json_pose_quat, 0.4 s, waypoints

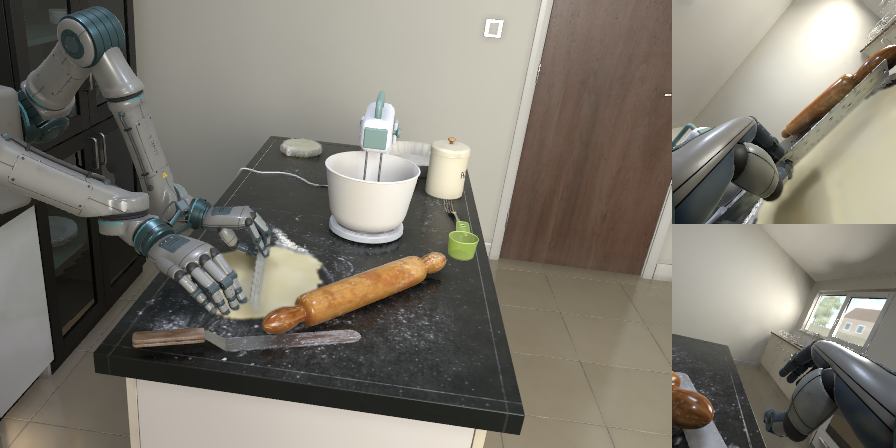R 702 4 113, 59 12 -80, 78 -33 53, 48, tips 15 16 122, 21 79 123, 5 79 123, -13 80 119, -28 81 107. L 577 297 33, 55 29 -78, -75 -24 -62, 0, tips 16 -46 118, 20 -56 121, 5 -55 121, -13 -54 119, -27 -54 107. Camera 1179 -668 616, -38 83 -41, 89 44 8
{"right": {"position": [0.702, 0.004, 0.113], "rotation": [0.135, 0.763, 0.563, 0.288], "gripper": 0.048, "thumb": [0.015, 0.016, 0.122], "index": [0.021, 0.079, 0.123], "middle": [0.005, 0.079, 0.123], "ring": [-0.013, 0.080, 0.119], "little": [-0.028, 0.081, 0.107]}, "left": {"position": [0.577, 0.297, 0.033], "rotation": [0.293, -0.772, 0.544, -0.151], "gripper": 0.000, "thumb": [0.016, -0.046, 0.118], "index": [0.020, -0.056, 0.121], "middle": [0.005, -0.055, 0.121], "ring": [-0.013, -0.054, 0.119], "little": [-0.027, -0.054, 0.107]}}

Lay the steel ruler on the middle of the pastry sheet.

{"right": {"index": [0.022, 0.079, 0.123]}, "left": {"position": [0.577, 0.296, 0.029], "rotation": [0.292, -0.770, 0.546, -0.153], "thumb": [0.017, -0.062, 0.109], "index": [0.020, -0.045, 0.117], "middle": [0.005, -0.051, 0.119], "ring": [-0.013, -0.052, 0.119]}}
